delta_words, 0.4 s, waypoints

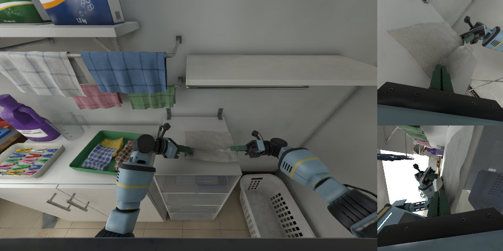R 213 494 368, -100 5 0, 4 92 38, 2. L -5 485 357, 79 54 28, 51 -34 -79, 2. Base. Head 0 43. Camera 1398, 0 68 73, 100 0 0

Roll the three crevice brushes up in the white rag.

R right 0 tipaway 0 open 10 L right 0 tipaway 1 open 15 B500500500 E499500
